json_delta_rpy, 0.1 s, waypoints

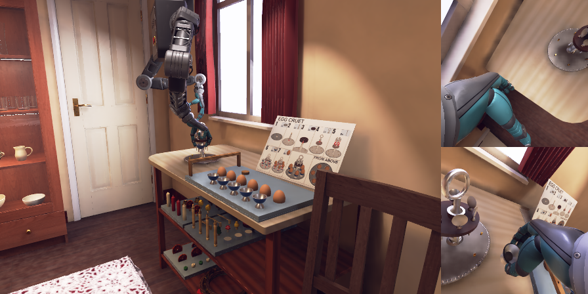R 101 -201 126, -1 0 -100, 97 -25 -1, 42, tips 15 18 124, 24 75 125, 6 75 125, -10 41 59. L 143 241 243, -69 11 -71, -71 5 70, 96, tips 15 12 123, 21 -106 124, 4 -106 125, -13 -107 122. Base. Camera -224 -1690 436, 27 94 -21, 96 -28 -1

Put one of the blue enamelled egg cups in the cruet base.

{"right": {"position": {"x": 10.5, "y": 69.7, "z": -39.9}, "rotation": {"roll": 0.3, "pitch": -0.1, "yaw": -3.2}, "grip": 0.29, "thumb": {"thumb_x": 1.1, "thumb_y": 4.2, "thumb_z": -0.6}, "index": {"index_x": -0.7, "index_y": -3.6, "index_z": -0.2}, "middle": {"middle_x": 0.0, "middle_y": -1.6, "middle_z": -0.3}}, "left": {"position": {"x": -0.1, "y": 0.0, "z": -0.3}, "rotation": {"roll": -0.1, "pitch": -0.1, "yaw": 0.1}, "thumb": {"thumb_x": -0.1, "thumb_y": -0.1, "thumb_z": 0.0}, "index": {"index_x": 0.0, "index_y": 0.1, "index_z": 0.0}, "middle": {"middle_x": 0.0, "middle_y": 0.1, "middle_z": 0.0}, "ring": {"ring_x": -0.1, "ring_y": -0.1, "ring_z": 0.0}}}
